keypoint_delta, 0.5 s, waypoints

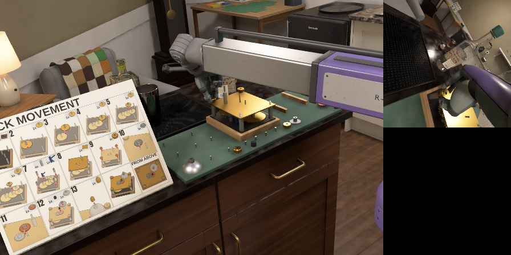R 7 496 1186, 18 98 -8, 38 1 92, 17, tips 15 31 121, 24 63 123, 6 63 122, -8 29 71, -16 31 61. Base. Camera 599, -5 45 89, 99 12 0

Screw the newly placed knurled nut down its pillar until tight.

R499500501497500495506500501t500499500i500502500m500501500r500501501l500500501 B500500500
